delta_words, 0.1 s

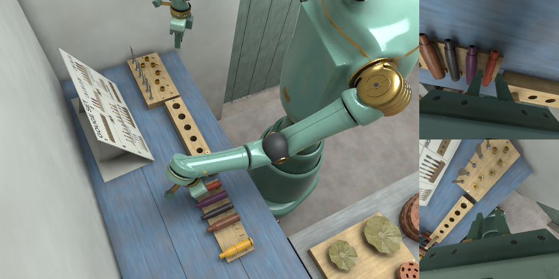R -65 797 912, -6 100 0, 14 1 99, 26. L 35 995 421, 32 94 14, -43 1 90, 29. Base. Camera 1814, 5 85 52, 100 -6 0

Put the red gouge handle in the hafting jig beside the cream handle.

R right 0 L right 8 down 21 away 4 tipaway 0
